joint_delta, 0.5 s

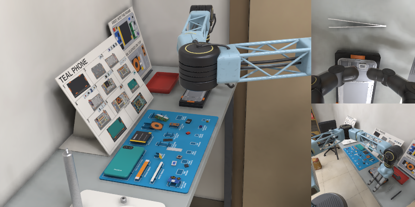R joints -28 89 -92 115 89 91 95, 593 -259 37, 0 0 -100, -100 3 0, 13, tips 0 -20 158, 30 121 161, 0 16 160, -30 121 161. Torso joints 519. Camera 318 1273 759, 27 -85 -46, -96 -27 -7

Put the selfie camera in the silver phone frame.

R392481472563465513297499t500500500i500505496m500500500r500505496 T499
